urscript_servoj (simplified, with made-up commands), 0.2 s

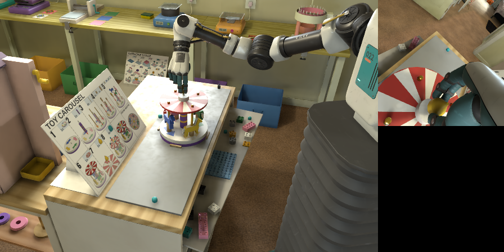R joints 41 44 62 72 -109 -82, 467 -475 1021, -1 0 -100, 25 97 0, 21, tips 15 26 124, 24 62 125, 6 63 125, -10 43 56, -22 41 51. Torso joints 448. Base. Camera 601 655 1652, -11 -81 -58, -99 13 0
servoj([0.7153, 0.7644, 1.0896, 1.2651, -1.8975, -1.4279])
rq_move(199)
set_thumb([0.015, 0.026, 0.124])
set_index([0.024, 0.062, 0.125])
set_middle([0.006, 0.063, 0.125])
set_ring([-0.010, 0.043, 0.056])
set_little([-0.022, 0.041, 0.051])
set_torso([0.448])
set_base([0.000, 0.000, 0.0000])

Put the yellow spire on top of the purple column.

servoj([0.6984, 0.7662, 1.0963, 1.2625, -1.8763, -1.4418])
rq_move(238)
set_thumb([0.016, 0.036, 0.122])
set_index([0.023, 0.058, 0.124])
set_middle([0.005, 0.058, 0.124])
set_ring([-0.011, 0.042, 0.056])
set_little([-0.021, 0.041, 0.051])
